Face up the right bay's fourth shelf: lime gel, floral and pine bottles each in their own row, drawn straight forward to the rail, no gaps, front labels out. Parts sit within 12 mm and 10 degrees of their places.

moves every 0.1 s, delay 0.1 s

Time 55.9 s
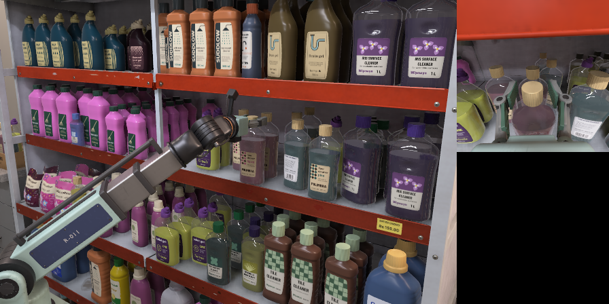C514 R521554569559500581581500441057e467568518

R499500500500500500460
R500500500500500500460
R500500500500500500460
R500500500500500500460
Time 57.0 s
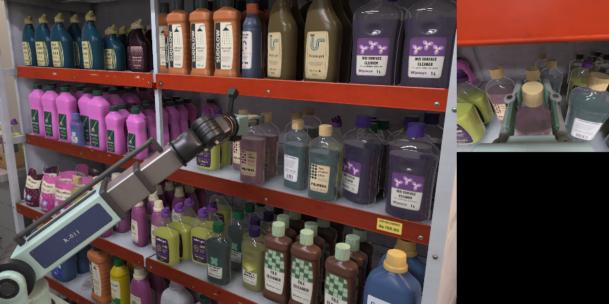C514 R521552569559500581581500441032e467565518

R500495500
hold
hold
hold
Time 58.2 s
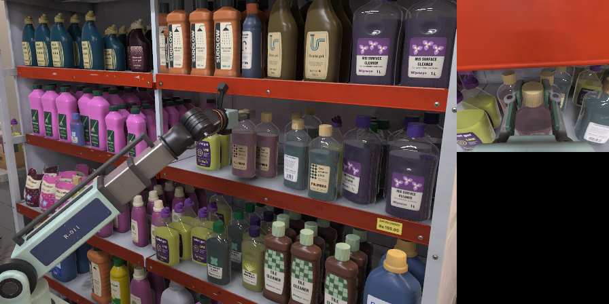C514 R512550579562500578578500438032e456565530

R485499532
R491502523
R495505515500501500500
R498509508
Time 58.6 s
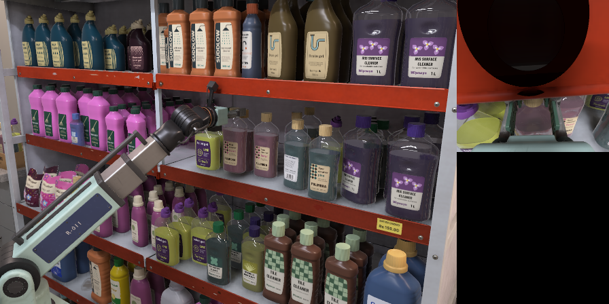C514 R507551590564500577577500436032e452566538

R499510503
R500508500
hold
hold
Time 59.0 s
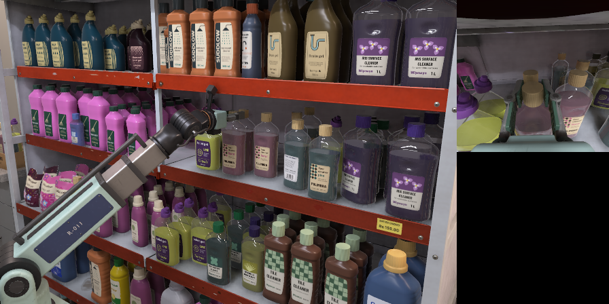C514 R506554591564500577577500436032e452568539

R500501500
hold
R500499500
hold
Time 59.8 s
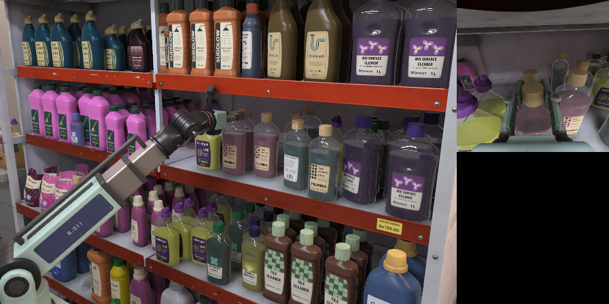C514 R506554591564500577577500436032e452568539

hold
hold
R500499500500500500524
R500500500
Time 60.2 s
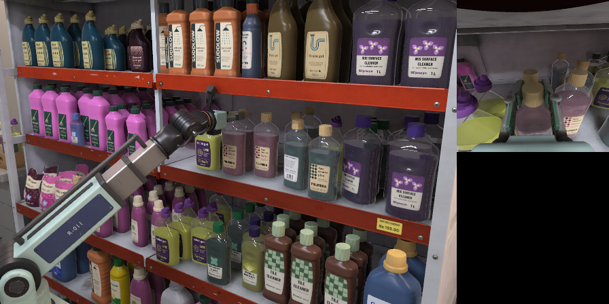C514 R507554591564500577577500436032e452568539

R500501500
hold
hold
hold
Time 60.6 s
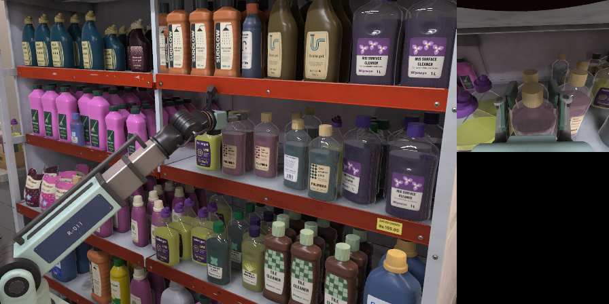C514 R507554591564500577577500436057e452568539

hold
hold
hold
R497500497
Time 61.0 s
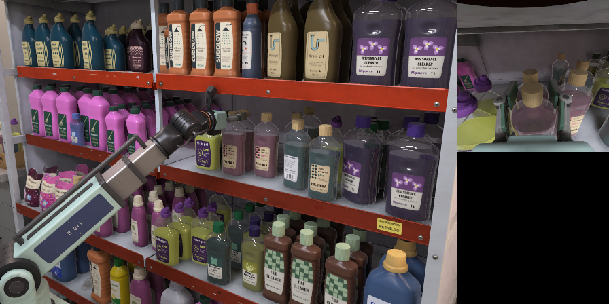C514 R507554591564500577577500436057e452568539

R493501491500499500500
R488501481500498500500
R484500470500497500500
R488500464500496500500
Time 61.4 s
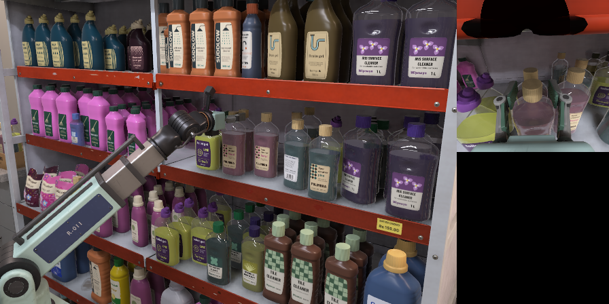C514 R504554587563500577577500437057e449569533

R498499463500496500500
R515500469500497500500
R531500476500497500500
R544500486
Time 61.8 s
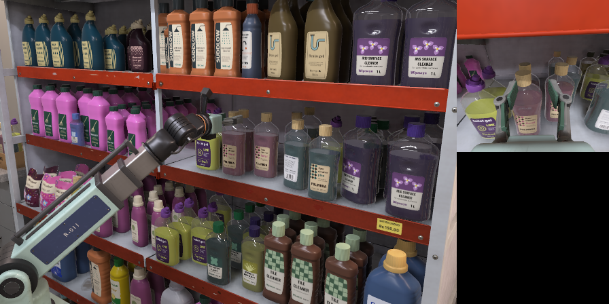C514 R504554575560500580580500440057e453569523

R552499495
R547499502
R536499504
R521500503
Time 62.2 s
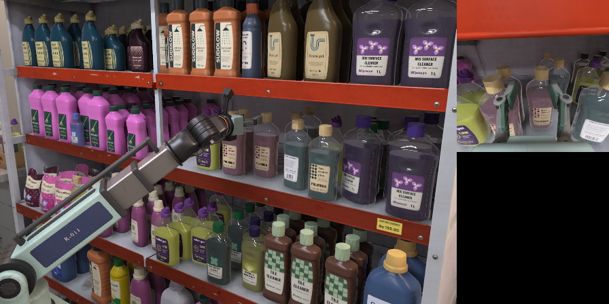C514 R521554573559500581581500441057e468567522

hold
hold
hold
R501500501
R505500507
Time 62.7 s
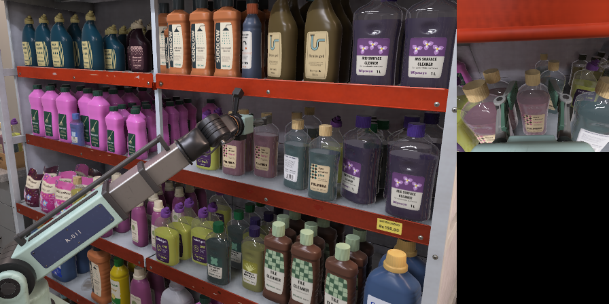C514 R525554574559500581581500441057e471567523

R510500514
R516500522
R519500526
R518500524
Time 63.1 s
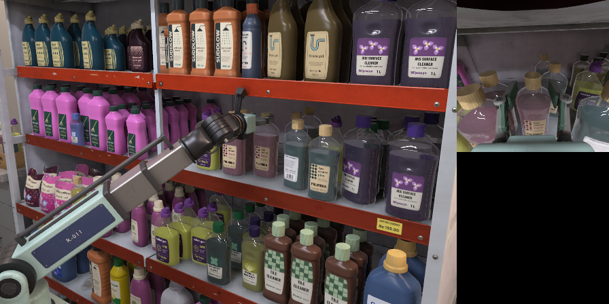C514 R528554579559500581581500441057e475567528

R513500519
R508500510
hold
hold
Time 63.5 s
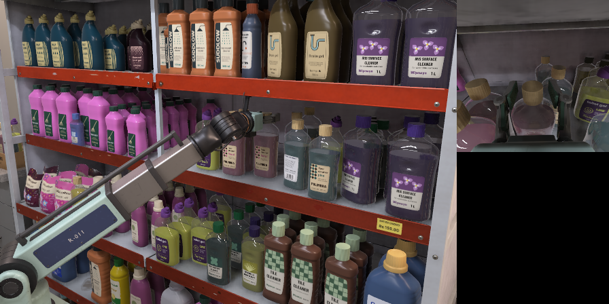C514 R533554585559500581581500441057e479567533

R500500500500500500460
R500500500500500500460
R500500500500500500460
R500500500500500500460
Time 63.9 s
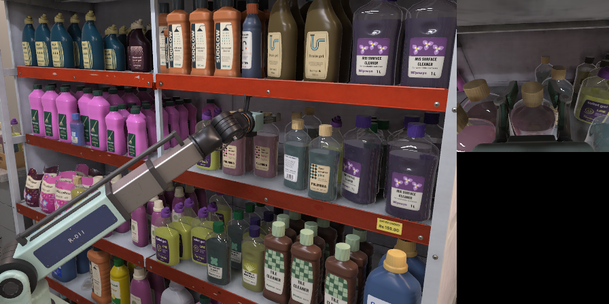C514 R533554585559500581581500441041e479567533

R500500500500500500467
hold
R500499500
R500493500
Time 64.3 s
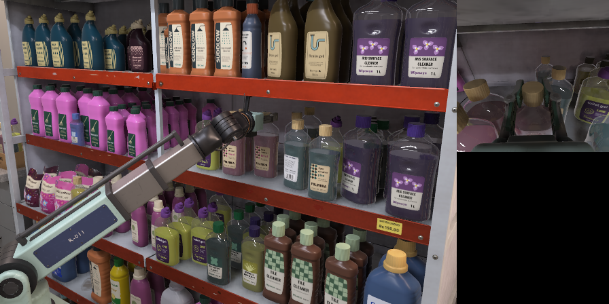C514 R533554585559500581581500441033e479567533

R500487500
R499486500
hold
R500495500501500500500
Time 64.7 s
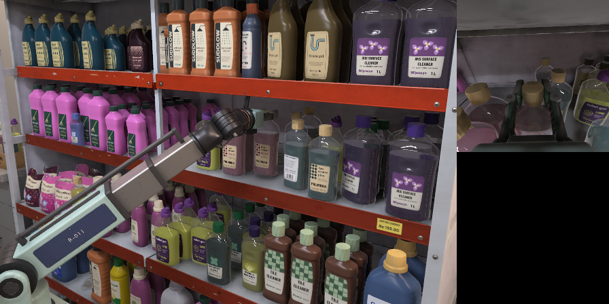C514 R533551585559501581581500441033e479563533

R500497500
hold
hold
hold
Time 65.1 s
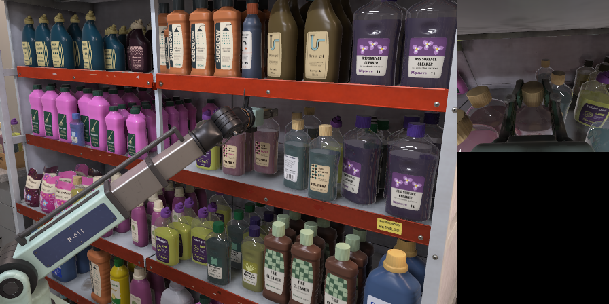C514 R533550585559500581581500441033e479563533

hold
R499498500
hold
hold
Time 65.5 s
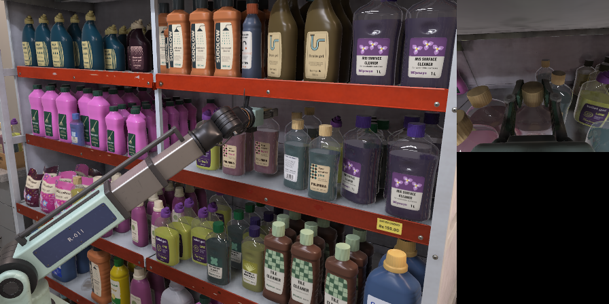C514 R533550585559500581581500441033e479563533

hold
R496499494
R491499487
R482496475
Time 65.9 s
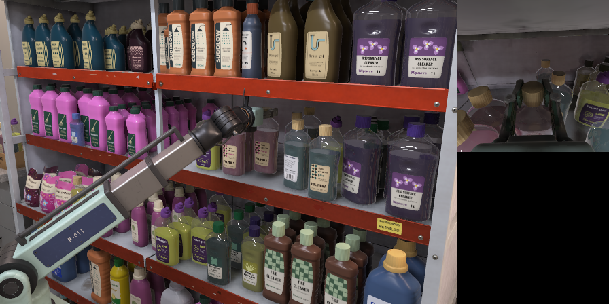C514 R532550585559500581581500441033e478563531

R473492465
R464491461
R458492463
R454495475
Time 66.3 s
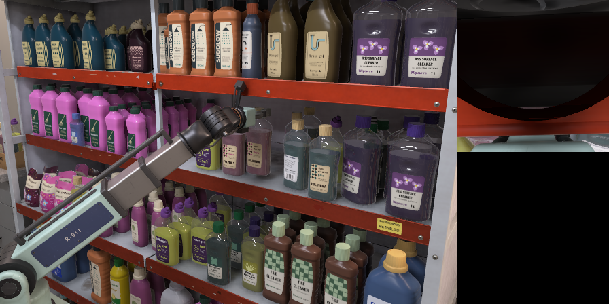C514 R522548573559500581581500441033e467562521

R453497488
R454498505
R457499517
R466499525500500500500
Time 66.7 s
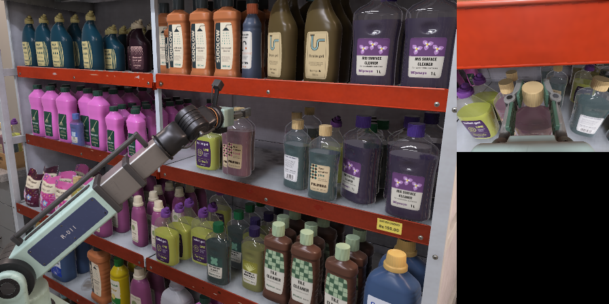C514 R507547570559500581581500441033e452563520

R475499527
R486500523
R492503516500500500500
R496508508
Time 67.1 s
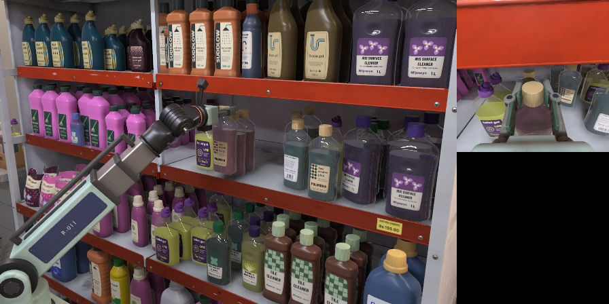C514 R498548578559500581581500441033e446564526

R498514503
R499516501
R500514500
R500508500
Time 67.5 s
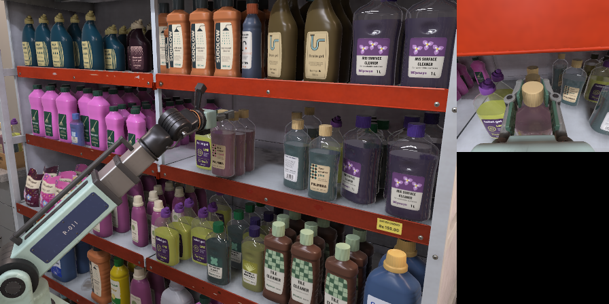C514 R498552580559500581581500441033e446568527

hold
hold
R500501500500500500524
hold
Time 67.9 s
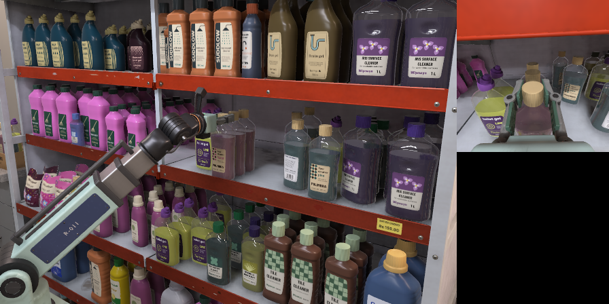C514 R498554580559500580580500441033e446569527

hold
R500500500
hold
hold
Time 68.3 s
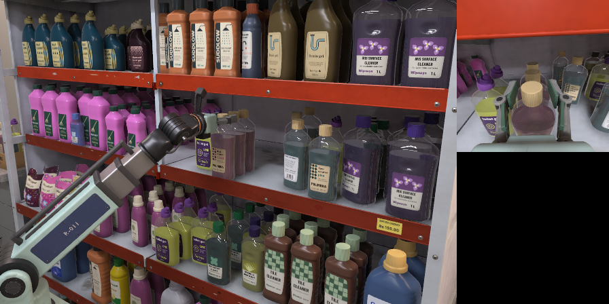C514 R498554580559500580580500441057e446569527

hold
hold
hold
hold
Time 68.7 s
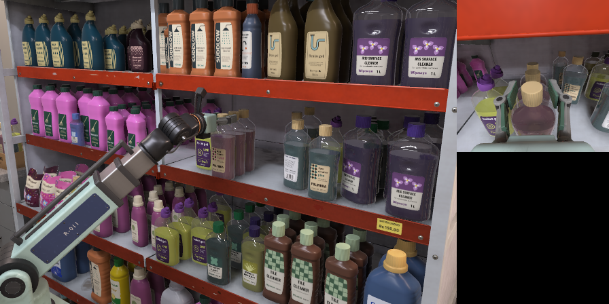C514 R498554580559500580580500441057e446569527

R499500499
R496500494
R492501487500501500500
R486501476
